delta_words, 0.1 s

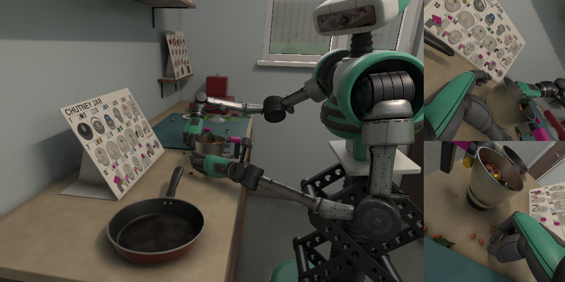R -51 425 1135, 0 100 0, -20 0 -98, 0, tips 15 38 124, 16 56 126, 6 44 74, -10 40 66, -21 39 59. L 11 373 969, -7 8 99, 100 1 7, 96, tips 15 21 118, 21 -115 119, 4 -115 120, -12 -116 117, -27 -110 98. Base. Camera 1244, 1 32 95, 100 -3 0

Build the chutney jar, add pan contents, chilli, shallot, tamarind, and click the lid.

R right 0t500499500i500500500m500500500r500500500l500500500 L left 3 down 1 away 26 tipaway 0t501501499m500500500r500500500l499497497 B500500500
